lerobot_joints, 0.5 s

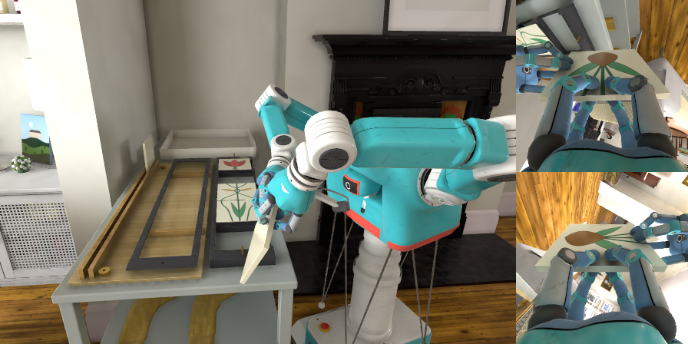R joints 128 21 -100 84 -138 22 -69, 540 203 223, 53 77 -36, 48 7 87, 11, tips 0 -13 122, 14 0 122, 0 11 122, -11 0 122. L joints 132 77 -116 77 -30 71 118, 563 285 254, 18 -53 -83, -19 81 -56, 17, tips 0 15 122, 14 0 121, 0 -16 123, -15 0 123. Torso joints 237. Base. Camera 784 796 562, -33 -87 -36, -94 35 0
{"right_j1.pos": 128.4, "right_j2.pos": 21.5, "right_j3.pos": -99.8, "right_j4.pos": 84.2, "right_j5.pos": -138.4, "right_j6.pos": 21.6, "right_j7.pos": -69.2, "right_grip.pos": 8, "right_thumb_x.pos": 0.0, "right_thumb_y.pos": -12.7, "right_thumb_z.pos": 121.6, "right_index_x.pos": 13.6, "right_index_y.pos": 0.0, "right_index_z.pos": 122.2, "right_middle_x.pos": 0.0, "right_middle_y.pos": 11.3, "right_middle_z.pos": 122.1, "right_ring_x.pos": -10.9, "right_ring_y.pos": 0.0, "right_ring_z.pos": 122.3, "left_j1.pos": 132.1, "left_j2.pos": 76.5, "left_j3.pos": -116.3, "left_j4.pos": 77.0, "left_j5.pos": -29.6, "left_j6.pos": 71.0, "left_j7.pos": 118.2, "left_grip.pos": 13, "left_thumb_x.pos": 0.0, "left_thumb_y.pos": 14.6, "left_thumb_z.pos": 122.3, "left_index_x.pos": 14.2, "left_index_y.pos": 0.0, "left_index_z.pos": 121.3, "left_middle_x.pos": 0.0, "left_middle_y.pos": -15.6, "left_middle_z.pos": 123.0, "left_ring_x.pos": -15.4, "left_ring_y.pos": 0.0, "left_ring_z.pos": 122.8, "t1.pos": 237.1, "forward.pos": 0.0, "left.pos": 0.0, "turn_left.pos": 0.0}

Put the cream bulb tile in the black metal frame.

{"right_j1.pos": 128.8, "right_j2.pos": 22.1, "right_j3.pos": -99.3, "right_j4.pos": 84.8, "right_j5.pos": -136.4, "right_j6.pos": 22.7, "right_j7.pos": -67.9, "right_grip.pos": 0, "right_thumb_x.pos": 0.0, "right_thumb_y.pos": 15.1, "right_thumb_z.pos": 99.7, "right_index_x.pos": -24.4, "right_index_y.pos": 1.0, "right_index_z.pos": 85.2, "right_middle_x.pos": 0.0, "right_middle_y.pos": -26.3, "right_middle_z.pos": 84.2, "right_ring_x.pos": 28.1, "right_ring_y.pos": 1.0, "right_ring_z.pos": 84.2, "left_j1.pos": 135.3, "left_j2.pos": 77.8, "left_j3.pos": -115.6, "left_j4.pos": 72.0, "left_j5.pos": -31.0, "left_j6.pos": 79.3, "left_j7.pos": 116.9, "left_grip.pos": 35, "left_thumb_x.pos": 0.0, "left_thumb_y.pos": 29.2, "left_thumb_z.pos": 123.3, "left_index_x.pos": 28.1, "left_index_y.pos": 0.0, "left_index_z.pos": 123.6, "left_middle_x.pos": 0.0, "left_middle_y.pos": -27.7, "left_middle_z.pos": 123.4, "left_ring_x.pos": -27.2, "left_ring_y.pos": 0.0, "left_ring_z.pos": 123.2, "t1.pos": 237.3, "forward.pos": 0.0, "left.pos": 0.0, "turn_left.pos": 0.0}
